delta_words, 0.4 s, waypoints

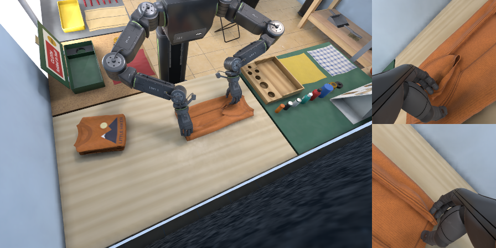R 69 793 403, -1 100 3, 41 3 -91, 33, tips 13 17 104, 18 62 105, 4 62 105, -10 62 102, -24 63 92. L 315 790 600, -1 100 3, -42 -3 91, 32, tips 13 -17 104, 18 -62 105, 4 -62 105, -10 -62 102, -23 -64 92. Base. Camera 819, 7 88 48, 100 -8 0

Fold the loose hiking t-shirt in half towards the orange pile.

R left 9 up 12 away 18 tipaway 1 open 1t500499500m500501500l500500500 L left 9 up 11 away 20 tipaway 1 tipleft 1 close 1t500500500m500500500l500501500 B500500500
